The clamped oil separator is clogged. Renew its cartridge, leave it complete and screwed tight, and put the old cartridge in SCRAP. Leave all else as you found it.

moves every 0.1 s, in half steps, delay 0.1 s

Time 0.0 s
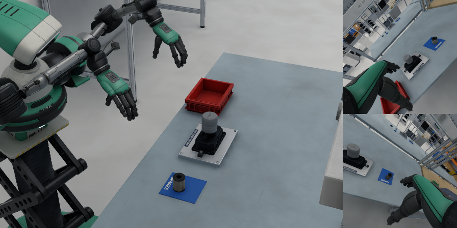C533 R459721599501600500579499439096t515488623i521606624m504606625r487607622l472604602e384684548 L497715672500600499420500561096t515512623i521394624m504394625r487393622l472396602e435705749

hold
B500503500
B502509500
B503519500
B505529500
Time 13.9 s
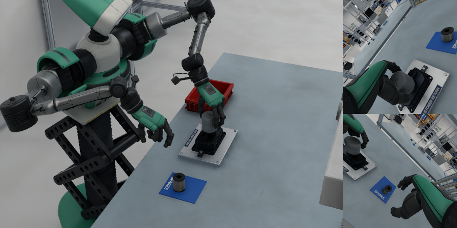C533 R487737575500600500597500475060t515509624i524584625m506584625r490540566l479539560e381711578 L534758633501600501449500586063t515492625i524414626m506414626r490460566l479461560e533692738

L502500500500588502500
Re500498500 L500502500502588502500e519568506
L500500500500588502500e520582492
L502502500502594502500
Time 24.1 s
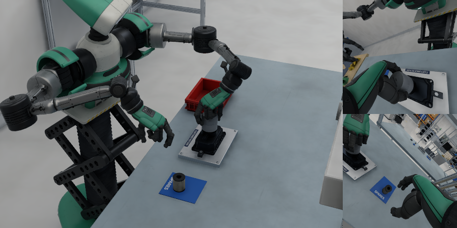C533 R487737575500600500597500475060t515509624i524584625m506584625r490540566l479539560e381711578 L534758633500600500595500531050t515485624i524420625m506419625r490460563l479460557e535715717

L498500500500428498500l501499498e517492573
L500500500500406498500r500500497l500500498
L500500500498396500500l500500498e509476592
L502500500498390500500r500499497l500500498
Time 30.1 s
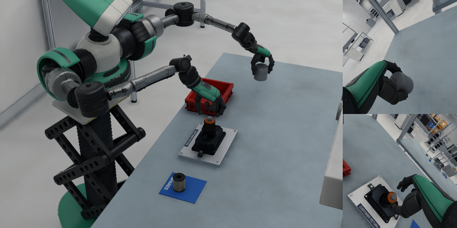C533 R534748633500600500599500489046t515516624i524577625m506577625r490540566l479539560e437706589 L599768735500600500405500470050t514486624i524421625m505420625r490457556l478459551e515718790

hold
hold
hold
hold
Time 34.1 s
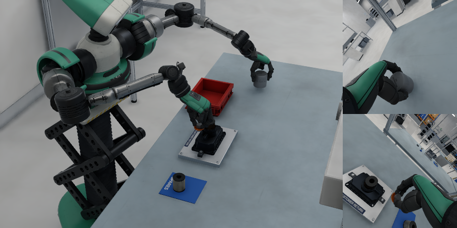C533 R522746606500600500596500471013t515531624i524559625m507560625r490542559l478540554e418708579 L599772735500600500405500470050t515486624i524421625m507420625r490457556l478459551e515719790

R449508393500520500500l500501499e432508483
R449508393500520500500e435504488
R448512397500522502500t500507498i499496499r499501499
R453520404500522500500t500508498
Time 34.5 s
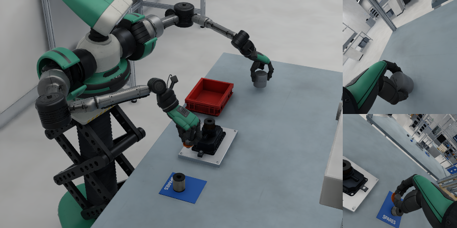C533 R512748584500600501590500457013t515531624i524559625m507560625r490542559l478541553e404710576 L599772735500600500405500470050t515486624i524421625m507420625r490457556l478459551e515719790

R466544431498514500500
R482560461498506500500
R492546488
hold
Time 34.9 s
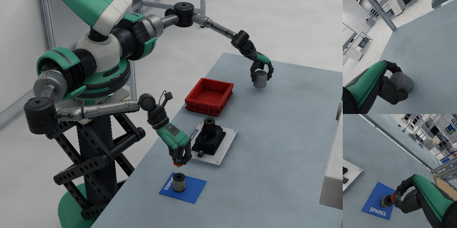C533 R506756572500600500586500449013t515532624i524558625m507560625r490542558l478541553e399713576 L599772735500600500405500470050t515486624i524421625m507420625r490457556l478459551e515719790

R500500500
hold
R500502500
R502520502
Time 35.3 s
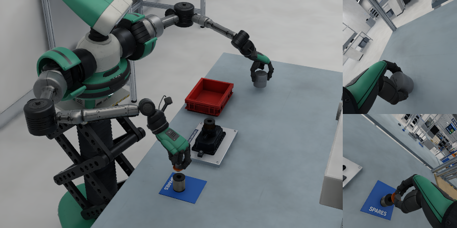C533 R506758572500600500586500449013t515532624i524558625m507560625r490542558l478541553e399714576 L599772735500600500405500470050t515486624i524421625m507420625r490457556l478459551e515719790

R503540503
R503544503
R502530500
R500522500
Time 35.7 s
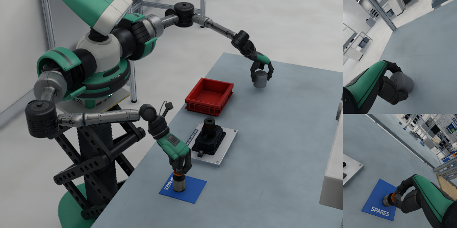C533 R506764572500600500586500449013t515532624i524558625m507560625r490542558l478541553e399716576 L599772735500600500405500470050t515486624i524421625m507420625r490457556l478459551e515719790

R498518500
R498512500
hold
hold
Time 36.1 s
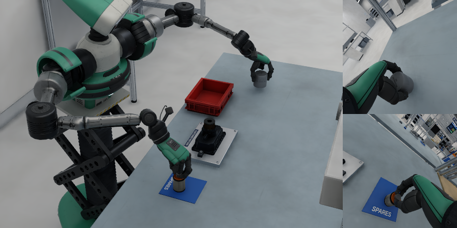C533 R506768572501600500586499449013t515532624i523558625m507560625r490542558l478541553e399717576 L599772735500600500405500470050t515486624i524421625m507420625r490457556l478459551e515719790

R500500500t500504499i500498499m500498499
R500498500t501500500i500501500m500499500
Rt500499500m500501500
R500492500t500498500i500502500m500502500
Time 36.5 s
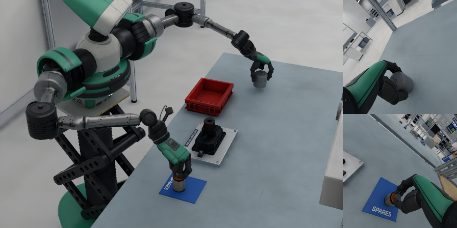C533 R506768572500600500586500449014t515530625i524559625m507560625r490542558l478541553e399717576 L599772735500600500405500470050t515486624i524421625m507420625r490457556l478459551e515719790

R500464500t500498500i500502500m500503500
R501432504t500498500i500503500m500503500
R508408518500500500500t500493500i500510500m500508500r500499502l500499502e512462503
R518408539t500488500i500515500m500513500r500498503l501498503
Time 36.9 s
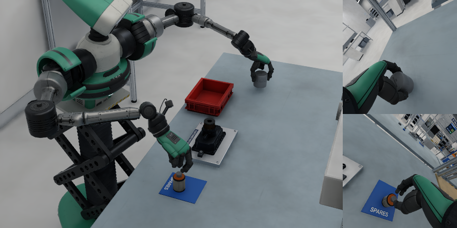C533 R507757573500600500586500449023t515527625i524564625m507565625r490542559l478541553e400713576 L599772735500600500405500470050t515486624i524421625m507420625r490457556l478459551e515719790

R533432566500488500500t500484500i500517500m500516500r500499503l500499502
R544466591500478500500t500490500l500500502
R550488603500474500500r500500502l500500502
R551494605500476500500
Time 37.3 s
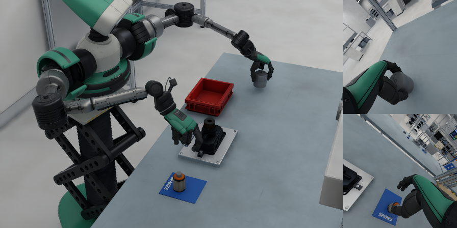C533 R515747590500600500591500460053t515513625i524581625m507581625r490541562l478540556e409709577 L599772735500600500405500470050t515486624i524421625m507420625r490457556l478459551e515719790

R549496605500478500500r500500502l501500502
R549496607500480500500r500500502
R549496605500480500500r500500502l501500502
R549496605502480500500r500500502e569490529
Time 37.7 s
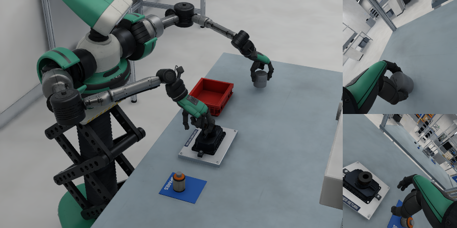C533 R525747611500600499596500474054t515512625i524581625m507581625r490541564l479540559e424708581 L599772735500600500405500470050t515486624i524421625m507420625r490457556l478459551e515719790

R549498605502476500500e567490533
R548504600500476498500r500499501 Lt507453483i496525494m499523494
R537532577500484498500
R522560548
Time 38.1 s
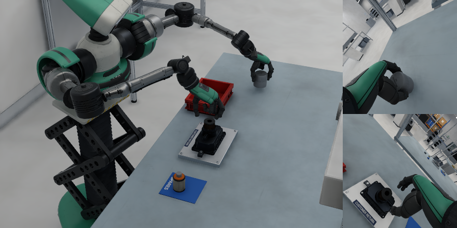C533 R534749631500600500599500488054t515512625i524581625m507581625r490540566l479540559e437707588 L599772735500600500405500470050t517486625i523421625m505420626r490457556l478459551e515718790

R508566520
R501548504 Lt502453483m501521494
R498526500
L498498500
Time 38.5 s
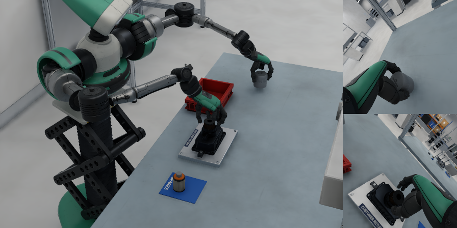C533 R535759634500600500599500488054t515512625i524581625m507581625r490540566l479540559e439711589 L599772735500600500405500470050t518486625i522421625m505421626r490457556l478459551e515719790

Lt501453483
hold
Rt500503500i500497500m500497500
Rt500505500i500495500m500495500
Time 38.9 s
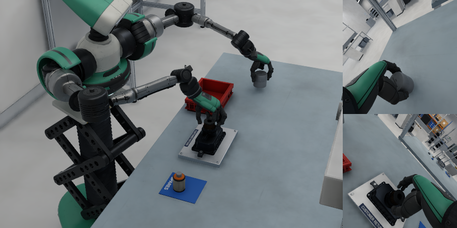C533 R535759634500600500599500488053t515513625i524580625m507581625r490540566l479540559e439711589 L599772735500600500405500470050t516486624i523421625m505420626r490457556l478459551e515718790

R500500500i500495500m500495500
Rt500504500i500495500m500495500 Lt502453483i499525494m501522493
Rt500504500i500495500m500495500
Rt500504500i500495500m500495500
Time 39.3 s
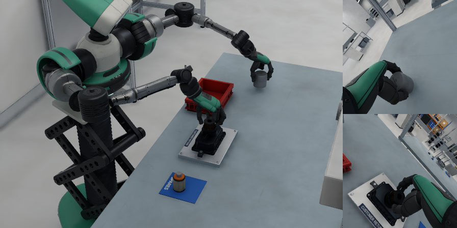C533 R535759634500600500599500488040t515518625i524574625m507574625r490540566l479540559e439711589 L599772735500600500405500470050t514486624i524422625m506420626r490457556l478459551e515718790

R498500500t500505500i500495500m500495500
Rt500500499i500494500m499500500
R498498500t500504499i500498499m499497499
R498484500t500510498i499496499m500494498r500501498l500500498
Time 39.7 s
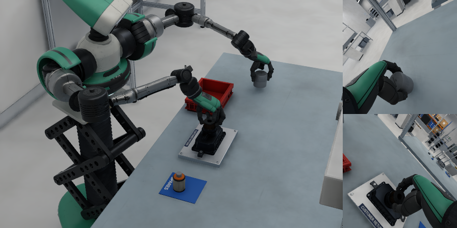C533 R535759634500600500599500488037t515520624i524571626m506573626r490540566l479540559e439711589 L599772735500600500405500470050t513485624i525422625m507419626r490457556l478459551e515718790

R498466500t501515497i499494498m500492497r500500497
R500448500t501512498m500493498r500500497l501500497
R499440504r500500497
R501430523500498500500r500500497l501501498
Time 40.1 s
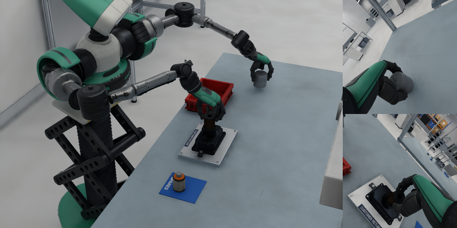C533 R535751634500600500599500488035t515521624i524570625m506572625r490540563l479540556e439708589 L599772735500600500405500470050t513485624i525422625m507419626r490457556l478459551e515718790

R503426546500496500500t500513498r500500497l500500498 Lt507453483i496525494
R506450577500488500500
R507482600500480500500r500501497l500500498
R509504612500478500500t501514497i499494499m500493498l500501498
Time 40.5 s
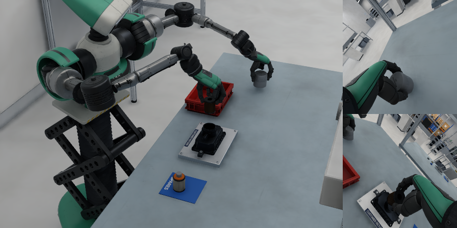C533 R536741648500600500600500496035t515521624i524570625m506572625r490540559l479540554e444703595 L599772735500600500405500470050t514485624i524421625m506420626r490457556l478459551e515718790

R509506612500480500500r500501498l500501498
R507506612500480500500r500501498l500501498
R507506612500480500500
R507506612500482498500
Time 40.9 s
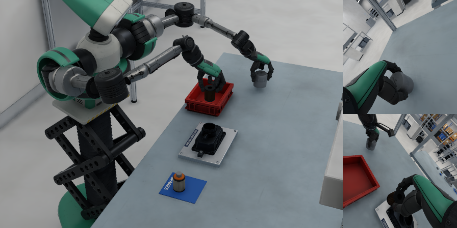C533 R537742671499600500599501510035t515521624i524570625m506572625r490541557l478541551e454703606 L599772735500600500405500470050t514485624i524421625m506420626r490457556l478459551e515718790

R509506612500482498500r500501499e539484566
R509506612500482498500e532470570
R507508610500482500500
R506516606500480500500
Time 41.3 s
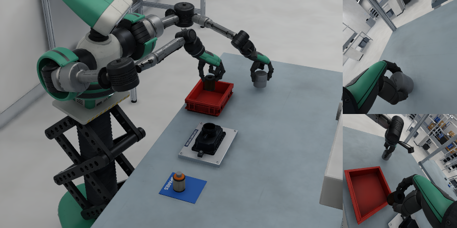C533 R539744693500600499597500523035t515521624i524570625m506572625r490542556l478541551e462699620 L599772735500600500405500470050t514485624i524421625m506420626r490457556l478459551e515718790

R506530597502482500500
R505548564502488498500
R502560531e515536517
R500544508e508532502
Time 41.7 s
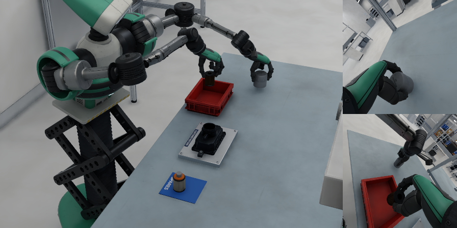C533 R540753708500600500595500532035t515521624i524570625m506572625r490542556l478541551e466704630 L599772735500600500405500470050t514485624i524421625m506420626r490457556l478459551e515718790

hold
R498500500
R498500500
R498506500
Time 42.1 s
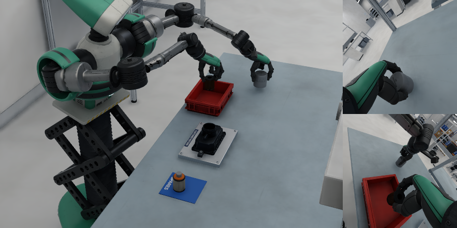C533 R540755708500600500595500532035t515521624i524570625m506572625r490542556l478541551e467706630 L599772735500600500405500470050t514485624i524421625m506420626r490457556l478459551e515719790

R499528506
R497556512
R497574512e509548508
R497576505e506570499
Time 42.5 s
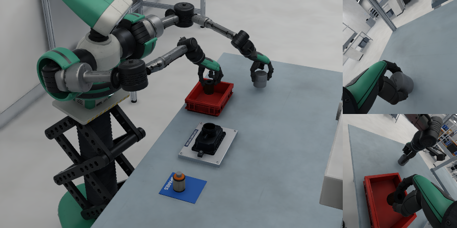C533 R540765710500600500595500532035t515521624i524570625m506572625r490542556l478541551e468711631 L599772735500600500405500470050t514485624i524421625m506420626r490457556l478459551e515719790

R498558500e503564497 Lt507453483
R498536498e502542500
R500514500e500518502
hold
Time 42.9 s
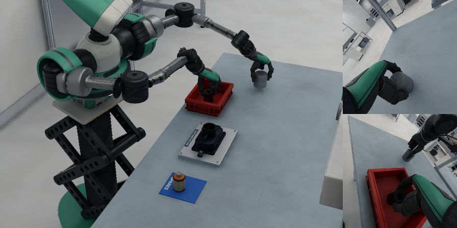C533 R540773710500600500595500532035t515521624i524570625m506572625r490542556l478541551e468720630 L599772735500600500405500470050t516486624i524421625m506420626r490457556l478459551e515719790

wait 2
Rt501510498i499495499m500494498
R500498498t500503500i500498500m500498500
Rt500499500i500501500m500501500
Rt500499500i500501500m500501500
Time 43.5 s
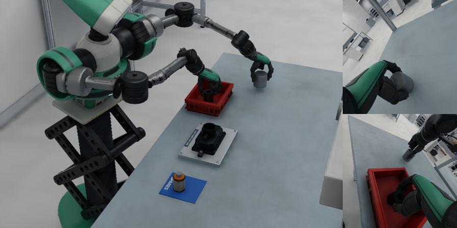C533 R540773710500600500595500532037t515520624i524571625m506572626r490542556l478541551e468720630 L599772735500600500405500470050t516486624i524421625m506420626r490457556l478459551e515718790

Rt500499500i500502500m500502500 Lt504453483
R500494500t500498500i500503500m500502500
R500466500t500495500i500506500m500505500r500499501l500499501
R498434500t500490500i500511500m500510500r500497503l501498503
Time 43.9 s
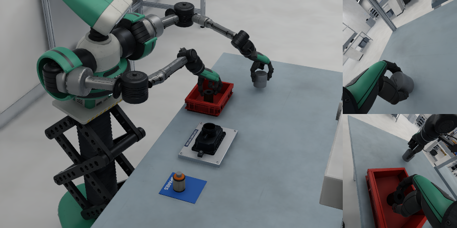C533 R540773710500600500595500532041t515518624i524574625m506575626r490542556l478541551e468720630 L599772735500600500405500470050t516486624i524421625m506420626r490457556l478459551e515718790

R499406494t500490500i500511500m500511500r500499506l501498505
R497396483500502500500r500499505e494436491
R496412452500508500500e484430470
R492440421500514500500r500500502l500500502e472436447 Lt503453483
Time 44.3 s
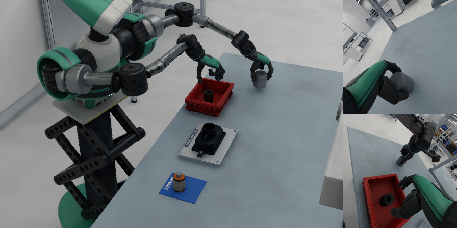C533 R539753706500600500596499530063t515508624i524586625m506586626r490540562l479539556e466708627 L599772735500600500405500470050t516486624i524421625m506420626r490457556l478459551e515719790

R492468396500518502500r500500502e464456431
R489488387500518502500r500500502l500500502
R490496383500518502500r500500502
R492500386500518500500l500500502
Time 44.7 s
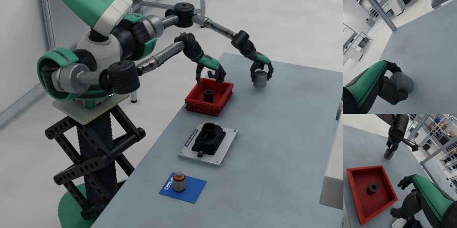C533 R538748687500600500598500519064t515507624i524586625m506587626r491540564l478539558e461702616 L599772735500600500405500470050t514486624i524421625m506420626r490457556l478459551e515719790

R492498386500518500500r500500502
R489498387500518502500e454516437
R488498385500520502500
R487500387498520502500
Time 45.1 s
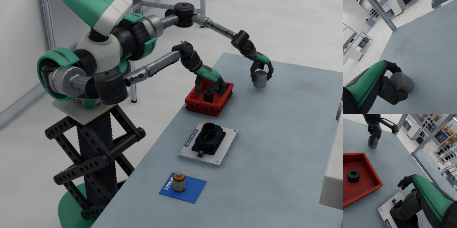C533 R536748660500600501600500504064t515507624i524586625m506587626r491540566l478539560e449704599 L599772735500600500405500470050t514486624i524421625m506420626r490457556l478459551e515719790

R484500386498520500500
R479502387500520500500
R475502388500520500500
R472504390500520502500
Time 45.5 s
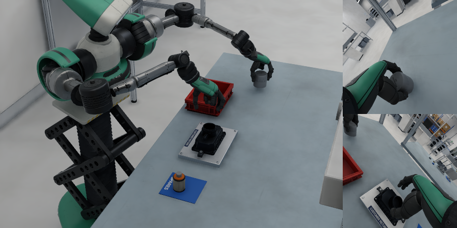C533 R532748637501600500599500490064t515507624i524586625m506587626r491540566l478539560e437706589 L599772735500600500405500470050t514486624i524421625m506420626r490457556l478459551e515719790

R468504391500520502500
R464506392500520502500
R459508393498520500500
R455510394498520500500
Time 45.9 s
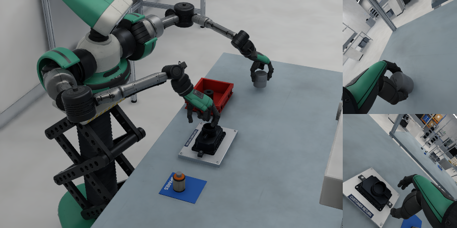C533 R525750615500600500597500476064t515507624i524586625m506587626r491540566l478539560e424708582 L599772735500600500405500470050t514486624i524421625m506420626r490457556l478459551e515719790

R453510396500520500500
R452508398500520500500
R450510397500520502500
R450510397500520502500e439504489
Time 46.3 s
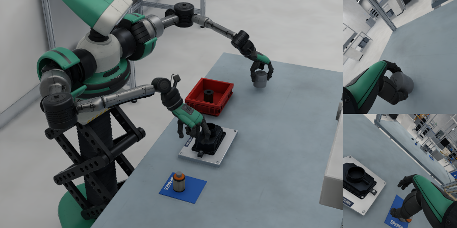C533 R516752593500600500593500462064t515507624i524586625m506587626r491540566l478539560e411710577 L599772735500600500405500470050t514486624i524421625m506420626r490457556l478459551e515719790

R452512400500522500500e444504492
R455514406500524500500e448504495
R464536429500516502500
R479548455
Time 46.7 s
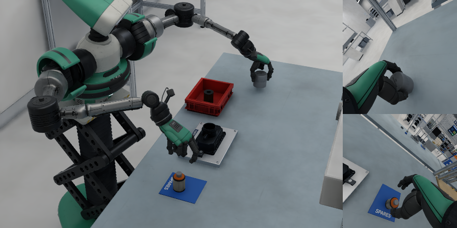C533 R507755575500600500586500449064t515507624i524586625m506587626r491540566l478539560e400712576 L599772735500600500405500470050t514486624i524421625m506420626r490457556l478459551e515718790

R490542479
R497516493
hold
hold
